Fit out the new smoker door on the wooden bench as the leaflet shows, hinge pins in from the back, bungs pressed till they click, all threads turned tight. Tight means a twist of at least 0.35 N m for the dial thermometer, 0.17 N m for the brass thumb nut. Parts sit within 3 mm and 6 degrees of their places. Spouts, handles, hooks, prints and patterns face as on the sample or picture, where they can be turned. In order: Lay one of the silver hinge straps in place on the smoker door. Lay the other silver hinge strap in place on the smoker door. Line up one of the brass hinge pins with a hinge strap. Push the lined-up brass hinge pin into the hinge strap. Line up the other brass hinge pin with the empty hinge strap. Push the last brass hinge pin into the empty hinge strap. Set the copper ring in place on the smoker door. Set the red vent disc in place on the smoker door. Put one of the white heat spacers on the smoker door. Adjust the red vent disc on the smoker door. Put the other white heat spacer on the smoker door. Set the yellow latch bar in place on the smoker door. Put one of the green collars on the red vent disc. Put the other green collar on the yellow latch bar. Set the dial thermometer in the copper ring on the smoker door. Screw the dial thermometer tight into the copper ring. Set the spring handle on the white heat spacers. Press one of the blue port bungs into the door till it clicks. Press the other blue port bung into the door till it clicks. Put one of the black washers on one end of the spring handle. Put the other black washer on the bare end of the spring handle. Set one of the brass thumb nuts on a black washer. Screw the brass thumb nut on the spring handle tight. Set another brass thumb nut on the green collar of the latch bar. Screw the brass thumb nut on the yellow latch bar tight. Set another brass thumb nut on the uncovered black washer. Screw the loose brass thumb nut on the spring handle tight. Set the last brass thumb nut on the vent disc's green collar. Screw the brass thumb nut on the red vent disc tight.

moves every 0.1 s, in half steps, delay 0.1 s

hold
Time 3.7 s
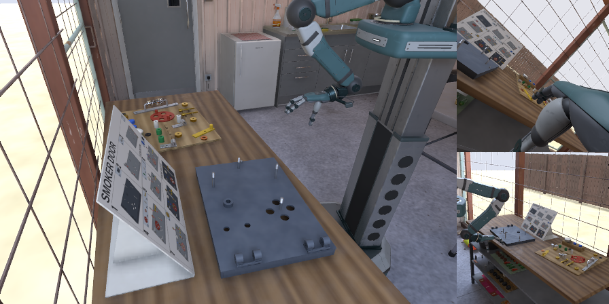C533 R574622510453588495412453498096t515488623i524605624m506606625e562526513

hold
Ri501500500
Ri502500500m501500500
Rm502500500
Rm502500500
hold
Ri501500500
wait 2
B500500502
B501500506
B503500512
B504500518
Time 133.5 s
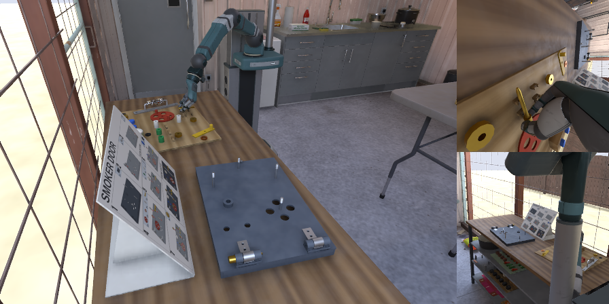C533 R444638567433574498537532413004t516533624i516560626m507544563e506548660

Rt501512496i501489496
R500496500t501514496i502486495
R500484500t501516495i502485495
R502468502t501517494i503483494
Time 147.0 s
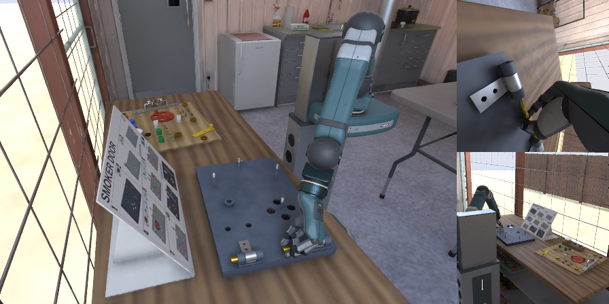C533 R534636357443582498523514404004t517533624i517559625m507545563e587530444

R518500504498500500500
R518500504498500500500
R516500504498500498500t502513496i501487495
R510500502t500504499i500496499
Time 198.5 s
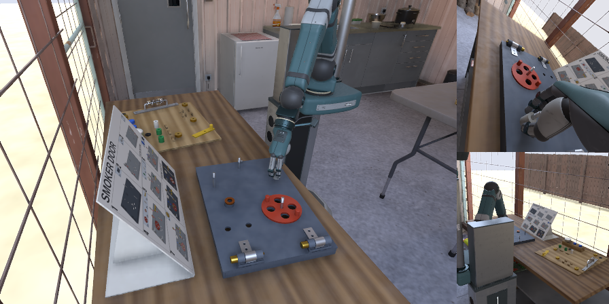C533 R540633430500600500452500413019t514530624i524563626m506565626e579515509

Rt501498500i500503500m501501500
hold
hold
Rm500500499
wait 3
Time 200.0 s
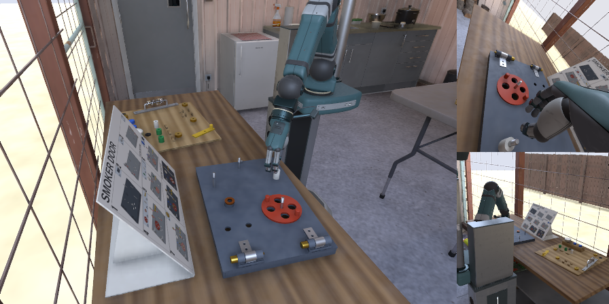C533 R533622417501600501452501412018t515532623i523564625m506565624e577518506

R461502429t500496501m500500501
R467502439
R477502458
R488500476
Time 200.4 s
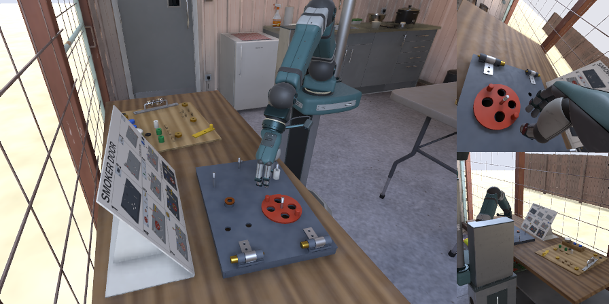C533 R526623404500600501452501412022t515528624i524566625m507565625e573525499

R494498490
hold
hold
R500500500
R502502500
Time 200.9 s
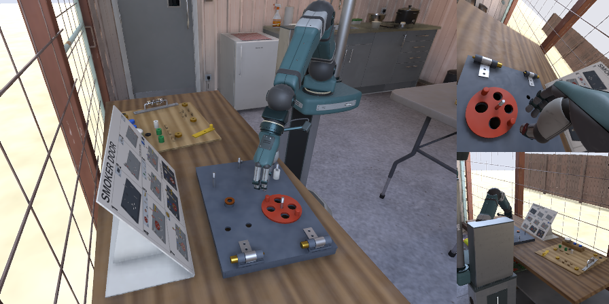C533 R525623402500600500452500412022t515528624i524566625m507565625e572528497

R510514494500498500500
R518528490500496500500
R516544492
R508552496
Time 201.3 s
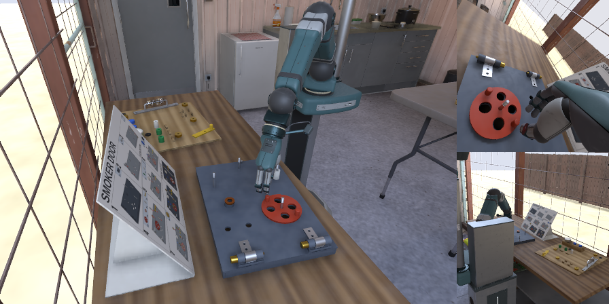C533 R527627401500600500454500411022t515528624i524566625m507565625e572530495

R502544498
R502528500
R502512500
hold
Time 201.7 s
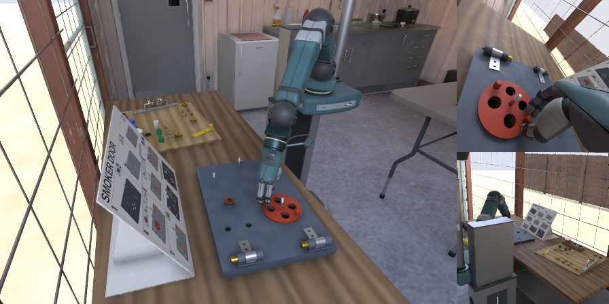C533 R528635400500600500454500411022t515528624i524566625m507565625e571533492

hold
Rt500505500i500496500m500495500
hold
Ri500496500m500495500
Rt500504500i500496500m500495500
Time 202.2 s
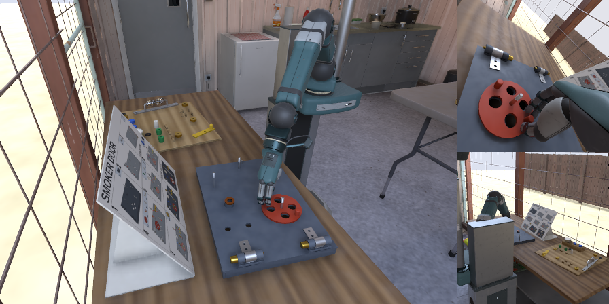C533 R528635400500600500454500411016t515531624i524563625m507562625e571533492

Rt500504500i500496500m500495500
Rt500504500i500496500m500495500
Rt500499500i500495500m500499500
Ri500495500
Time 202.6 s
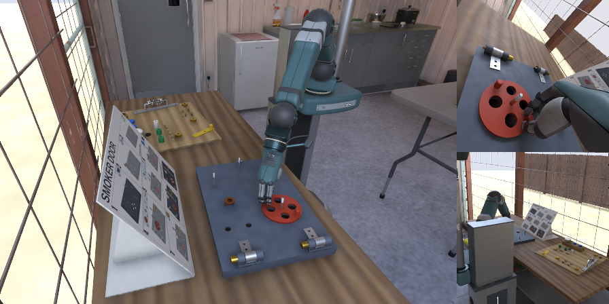C533 R528635400500600500454500411009t515534625i524558625m507557626e571533492

Ri500495500
Ri500495500
Rt500506499i499499499m500497499
Rt501511497i499498498m500495498
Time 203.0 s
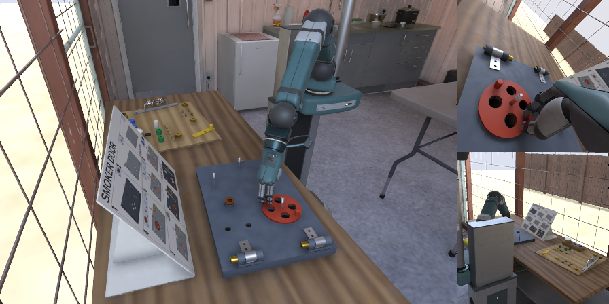C533 R528635400500600500454500411008t515532625i524553626m507557626e571533492

Rt500509498i499500499m500496499
Rt501508498i499498499m499496498
Rt501508498
Ri499497499m499495498
hold
Rt501509498
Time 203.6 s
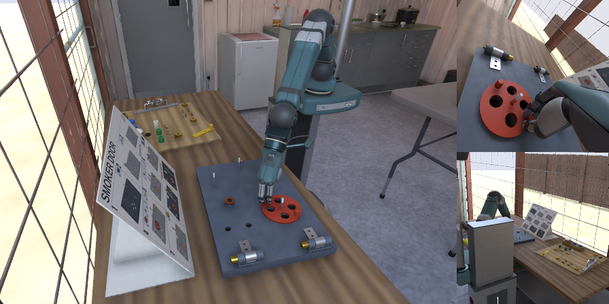C533 R528635400500600500454500411005t515535624i523554625m506556625e571533492

R496500496i500496499
R492500492t500507498i500497499m500496498
R494500492t500502499i500499499m500499499
Rt500499500i499502500m500501500
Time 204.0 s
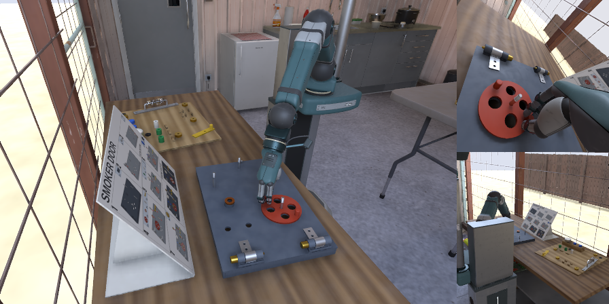C533 R527635400500600500454500411005t515535625i524554625m506556625e571534492

Rt501497500i500504500m500504500
Rt501495500i500506500m500505500
Rt500492500i500511500m500509500
Ri500508501m500507500
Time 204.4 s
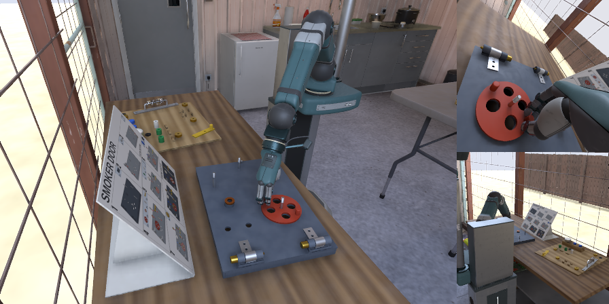C533 R527635399500600500454500411014t515531624i524559625m506560625e571534492

Rm500504500
R500498500t500497500i500501500
R500490500t500501500
R500478500t500503500
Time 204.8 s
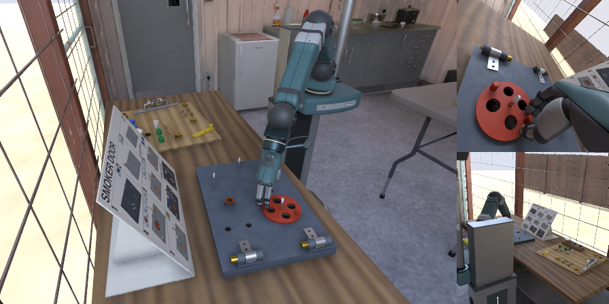C533 R527635399500600500454500411025t515525625i523565625m506566625e571534492

R500466500
R500460500
R500468500
R500480500
